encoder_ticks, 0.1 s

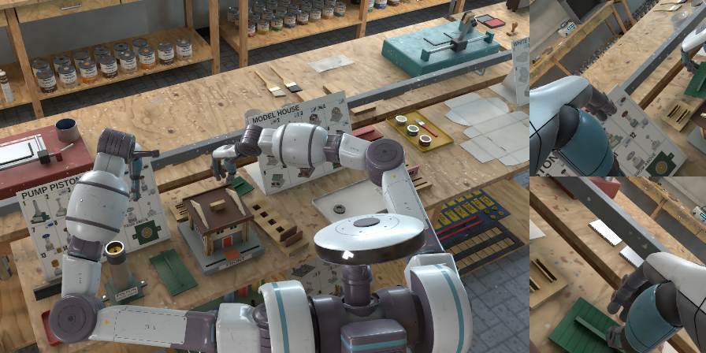R joints 136 3 -107 68 88 -47 33, 879 251 89, 0 1 -100, 80 60 1, 17, tips 21 39 153, 34 77 155, 9 76 155. L joints 102 79 -33 104 80 -91 20, 661 541 304, 0 0 -100, -100 0 0, 119, tips 22 14 152, 30 -130 154, 6 -130 154. Torso joints 336. Camera -663 388 1449, 74 -14 -66, -16 -99 3
3594,2088,836,2822,3055,1513,2426,17,21,39,153,34,77,155,9,76,155,3205,2943,1675,3228,2962,1010,2271,119,22,14,152,30,-130,154,6,-130,154,336

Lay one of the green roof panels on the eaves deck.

3591,2085,809,2826,3015,1514,2504,16,21,39,153,34,77,155,9,76,155,3204,2943,1675,3227,2962,1011,2271,119,22,14,152,30,-130,154,6,-130,154,336
